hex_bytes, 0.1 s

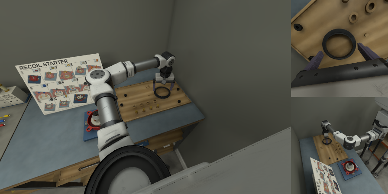R 120 516 514, 1 100 0, -100 1 -3, 110. Base. Camera 571, 0 76 65, 100 0 0

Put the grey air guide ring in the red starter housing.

800800800800800800003800800800
